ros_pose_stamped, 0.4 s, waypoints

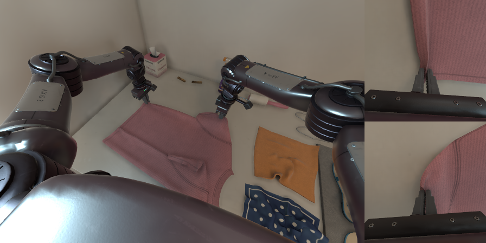R 596 -14 73, 3 -1 -100, -97 22 -3, 2. L 589 420 33, 6 -1 -100, -97 22 -6, 5. Base. Head 20 54. Camera 125 28 627, 54 20 -81, 34 -94 0
right_pose: {position: {x: 0.5964, y: -0.0138, z: 0.0729}, orientation: {x: -0.624, y: 0.781, z: -0.012, w: 0.010}}
right_gripper: {position: 0.0019}
left_pose: {position: {x: 0.5886, y: 0.4204, z: 0.0333}, orientation: {x: -0.623, y: 0.781, z: -0.024, w: 0.020}}
left_gripper: {position: 0.0053}
base: {forward: 0.0000, left: 0.0000, turn_left: 0.000}
head: {pan: 0.350, tilt: 0.947}

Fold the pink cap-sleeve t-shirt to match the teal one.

right_pose: {position: {x: 0.5686, y: -0.0085, z: 0.1039}, orientation: {x: -0.626, y: 0.780, z: -0.021, w: 0.016}}
right_gripper: {position: 0.0000}
left_pose: {position: {x: 0.5793, y: 0.4213, z: 0.0439}, orientation: {x: -0.624, y: 0.779, z: -0.042, w: 0.035}}
left_gripper: {position: 0.0068}
base: {forward: 0.0001, left: 0.0000, turn_left: 0.000}
